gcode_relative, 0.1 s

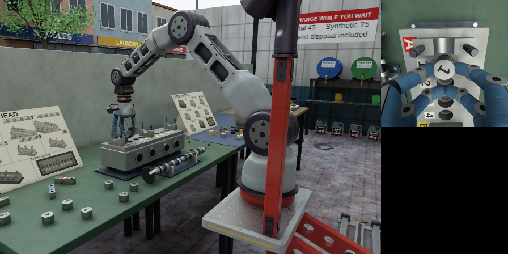R 930 -59 153, 0 0 -100, 100 0 0, 26, tips 18 -21 146, 18 21 146, -18 6 142, -18 -6 142. Base. Camera 63 796 441, 52 -83 -20, -85 -53 2

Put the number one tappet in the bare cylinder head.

G91 G1 X0.1 Y0.3 Z-2.0 A0.0 B0.0 C0.0 S11.0
